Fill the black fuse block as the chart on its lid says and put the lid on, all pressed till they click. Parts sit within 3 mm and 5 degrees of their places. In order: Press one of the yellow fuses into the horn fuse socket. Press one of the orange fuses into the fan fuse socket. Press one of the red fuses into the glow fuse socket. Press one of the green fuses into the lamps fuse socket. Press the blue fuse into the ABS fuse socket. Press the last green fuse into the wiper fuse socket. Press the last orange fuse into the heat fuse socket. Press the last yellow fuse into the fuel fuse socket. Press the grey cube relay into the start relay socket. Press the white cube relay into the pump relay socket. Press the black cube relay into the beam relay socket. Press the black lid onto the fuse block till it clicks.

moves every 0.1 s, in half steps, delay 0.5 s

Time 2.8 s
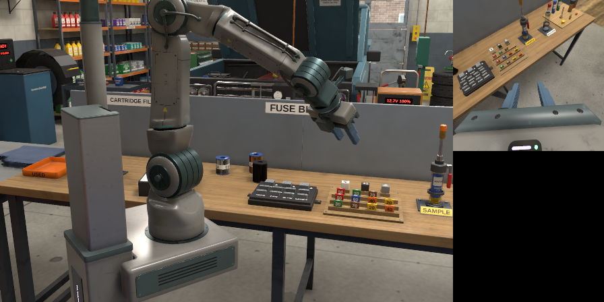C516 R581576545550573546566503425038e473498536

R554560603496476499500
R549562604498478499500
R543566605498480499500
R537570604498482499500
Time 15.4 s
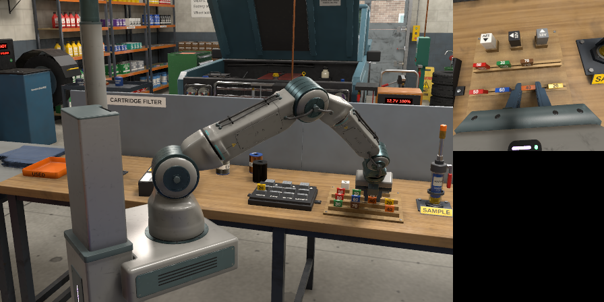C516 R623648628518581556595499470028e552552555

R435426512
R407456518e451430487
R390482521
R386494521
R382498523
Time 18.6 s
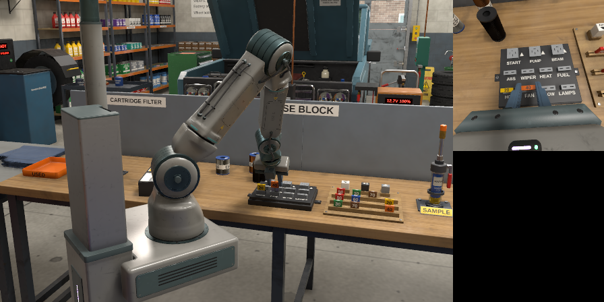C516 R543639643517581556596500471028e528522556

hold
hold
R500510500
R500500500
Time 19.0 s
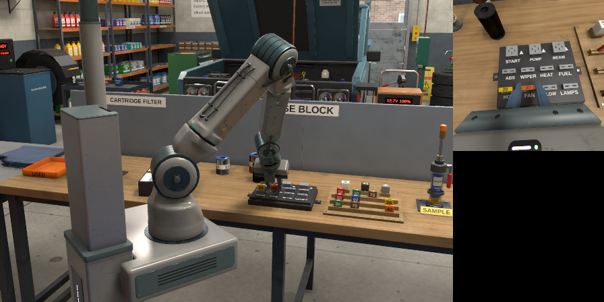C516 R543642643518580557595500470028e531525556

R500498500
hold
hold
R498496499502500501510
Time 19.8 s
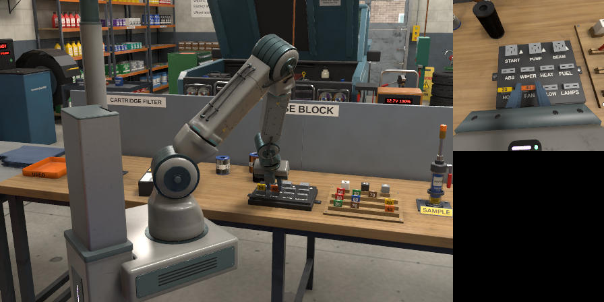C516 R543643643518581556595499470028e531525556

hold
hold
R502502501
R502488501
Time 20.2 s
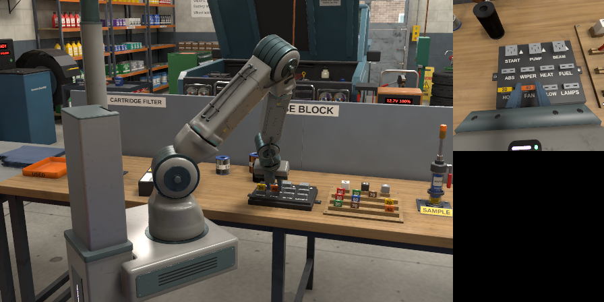C516 R543643643518580557595500470028e532526556

R500464500
R517444497
R548440493
R581454489497500501500
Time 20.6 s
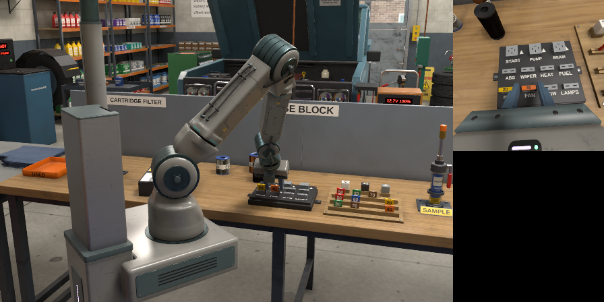C516 R543642643518580557595500470038e532525555

R601476485
R608492485
R611500484
R611504484e542530499
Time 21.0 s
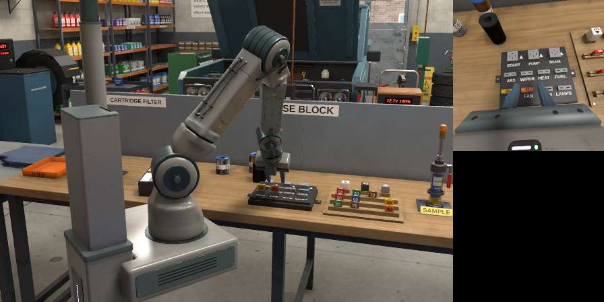C516 R545634642518580557595500470038e526520554

R608508485e546536499
R608518482e548542503
R601528485e550550504
R579538490e547550505
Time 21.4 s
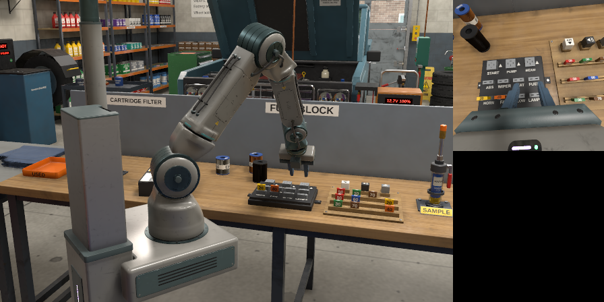C516 R566629640517581556596500470038e523518554

R548542493e538542501
R521536497e526530500
R506522499e516518498
R500512500e507508500
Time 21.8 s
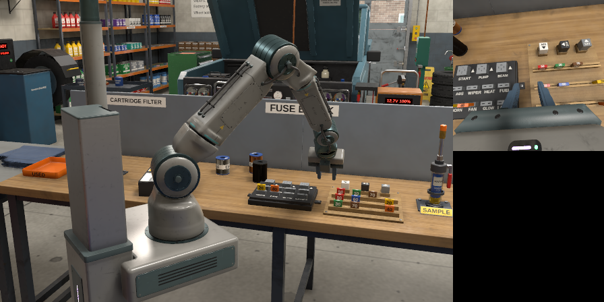C516 R589632636517581556596500470038e532525555

Re503502499
hold
hold
R500500500499500502500
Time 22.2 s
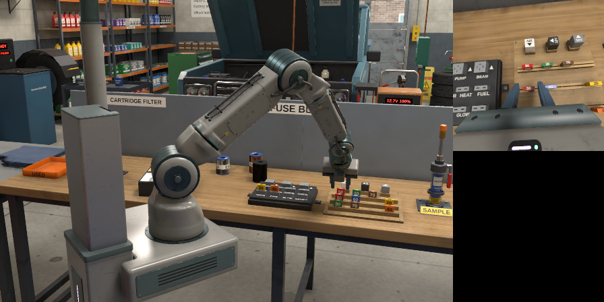C516 R598640635517581556595500470038e540534556

hold
hold
hold
R499514502
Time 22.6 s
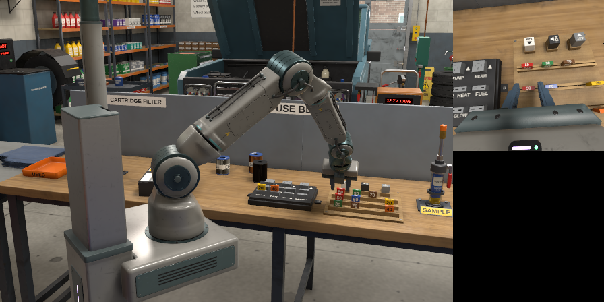C516 R598641635518581556595500470038e541535555

R499530504
R499534504499500497500
R499528502
R498518499
R500512500
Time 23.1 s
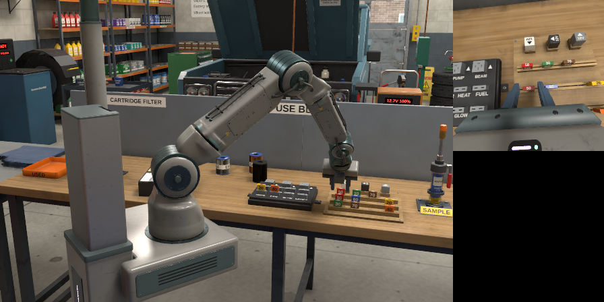C516 R598641635517581556595500470038e541535556

hold
hold
hold
R500500500500500500462
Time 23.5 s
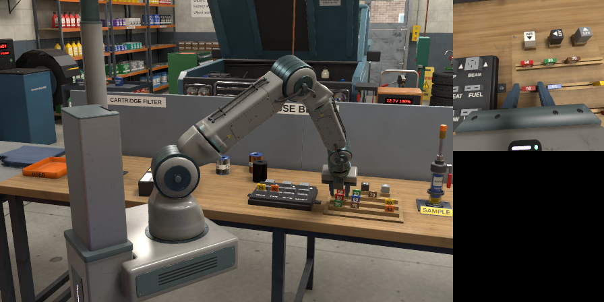C516 R598646636518581556595499470038e543539556

hold
hold
hold
R500486500
R500460500
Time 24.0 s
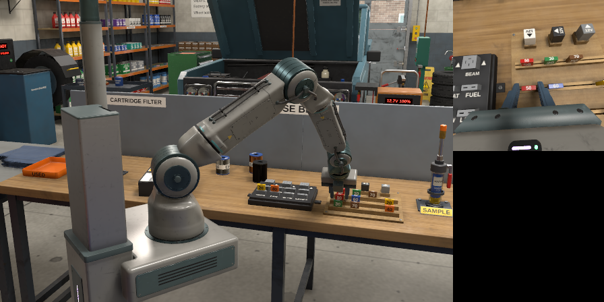C516 R598648636518581556595499470038e544540556

R487434501
R466418501
R438428503
R409454507
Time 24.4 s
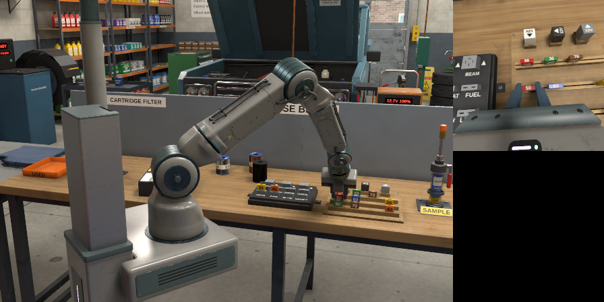C516 R598648636518581556595499470028e544540556

R391480509501500503500
R386494509
R389502508
R391512509
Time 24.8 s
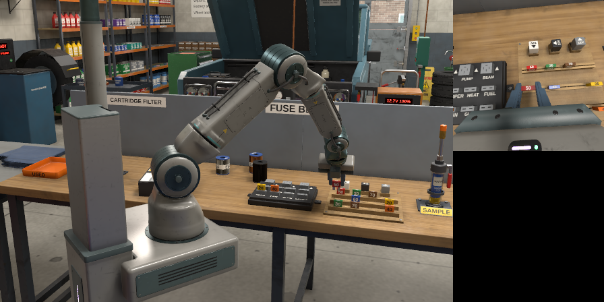C516 R593634636518581556595499470028e537531556

R412522507
R445532504
R474534502
R492526502
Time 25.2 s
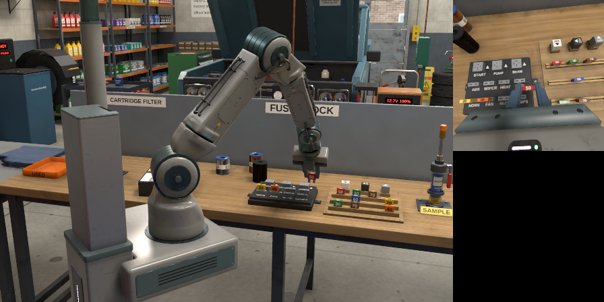C516 R571630638518581556595500470028e527520554

R497512501
R500504500
hold
hold
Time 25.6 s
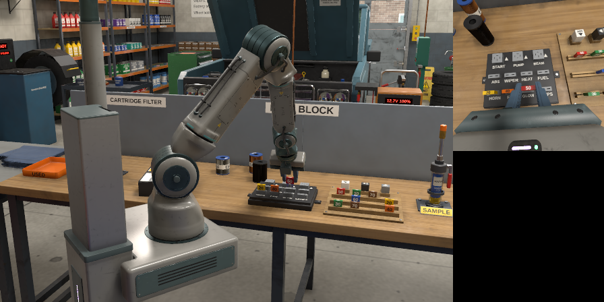C516 R555635639517581556595500470028e526519553

hold
hold
R500504500
R502506501
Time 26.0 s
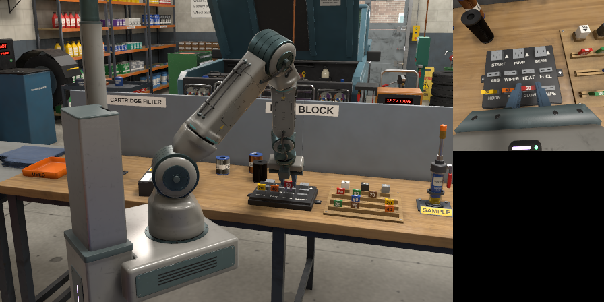C516 R554638639517581556595500470028e529522553

R503510499
R500512500
R498516499e513512502
R498522499e515516503
R500526500
R500528500
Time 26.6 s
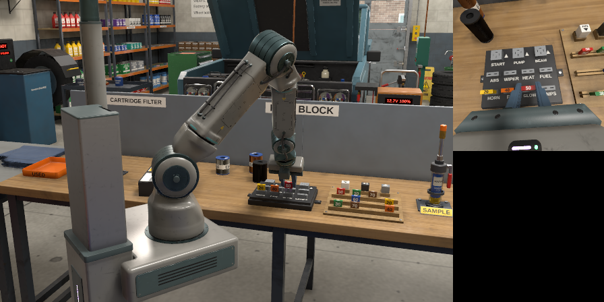C516 R554639639517581556595500470028e530523553

R500524500
hold
hold
R500508500
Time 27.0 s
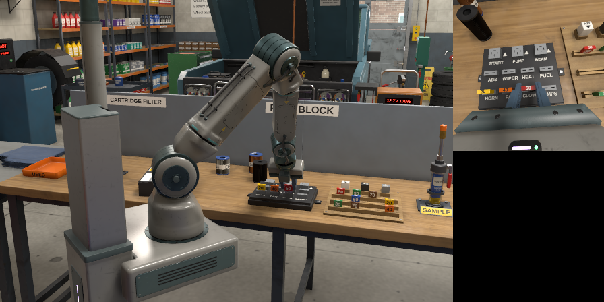C516 R554641639517581556595500470028e533525553

R500498500
R500496500
hold
hold
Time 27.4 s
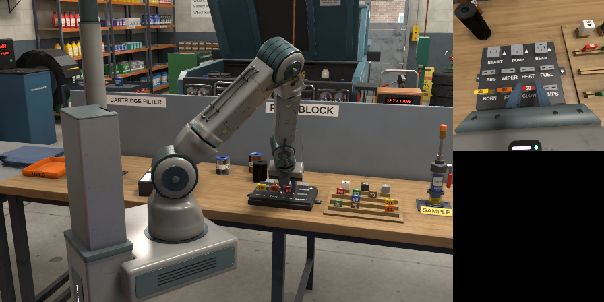C516 R554643639518580557595500470028e535527552

R500496500500500500510
hold
hold
hold
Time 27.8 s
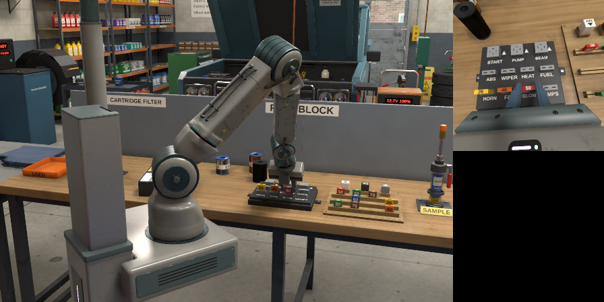C516 R554643639517581556595500470028e533526553

R501486498
R501462498
R515444491
R542442480
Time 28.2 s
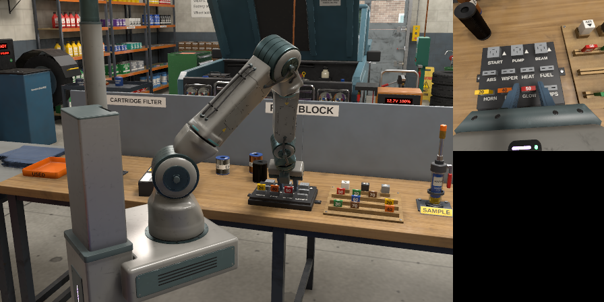C516 R554642639518581556595500470038e533526553

R572454466
R592476458
R600494453
R601506452
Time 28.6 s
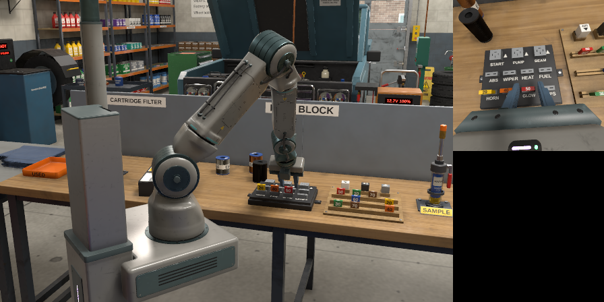C516 R555639639517581556595500470038e530523553

R597516454
R590530458e551542476
R569542469e551544481
R538546482500500500500e542540487
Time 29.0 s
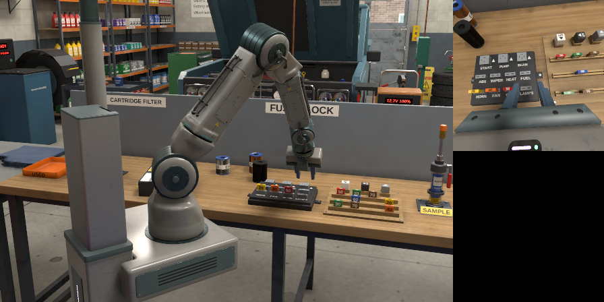C516 R570629632517581556595500470038e525518549

R514538493
R506524499
R503510499
R498504499
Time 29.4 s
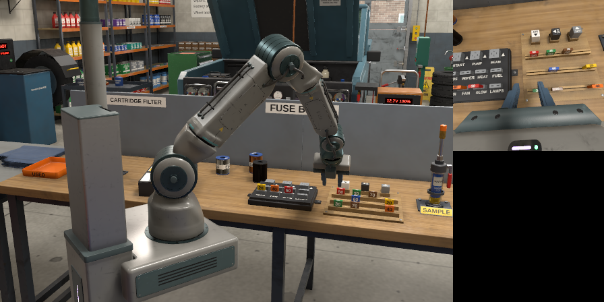C516 R590634623517581556595500470038e533525545

hold
hold
hold
hold
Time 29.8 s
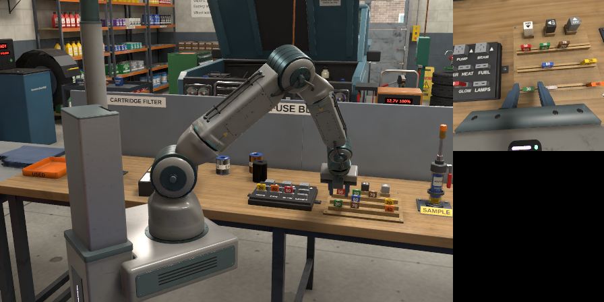C516 R594640621517581556596500470038e540531543

R499516502
R499530502
R500532500
R500526500
R500518500
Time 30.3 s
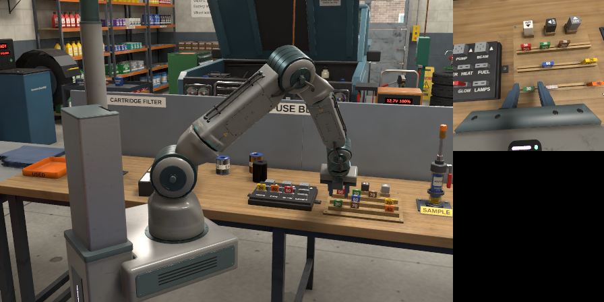C516 R593641621517581556595500470038e540531543

R500510500
R500504500
hold
hold
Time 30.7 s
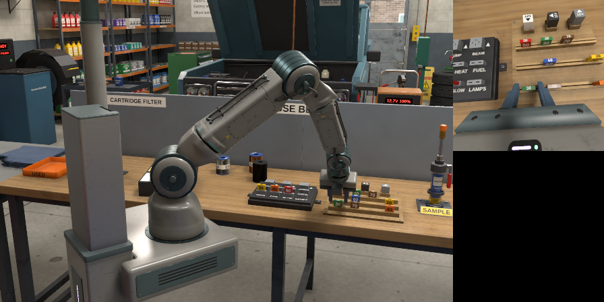C516 R593646621517581556595500470038e543535543

hold
R500500500500500500462
hold
hold
hold
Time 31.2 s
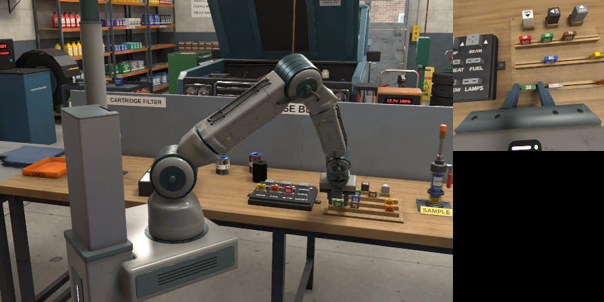C516 R593648621517581556595500470038e544537542

R500486500
R500460500
R488434507
R468418515
R446428527
